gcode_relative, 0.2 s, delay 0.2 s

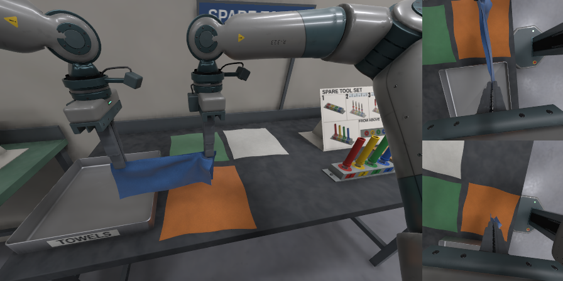R 490 -83 198, 0 0 -100, -100 0 0, 2. L 488 144 197, 0 0 -100, -100 -1 0, 4. Base. Head -11 32. Camera 143 -19 449, 83 -17 -53, -20 -98 0

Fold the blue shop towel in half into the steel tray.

T1 G91 G1 X-8.3 Y36.7 Z1.4 A0.1 B0.0 C-0.5 S0.1
T2 G91 G1 X-7.2 Y37.2 Z1.0 A0.2 B0.2 C-0.5 S0.6
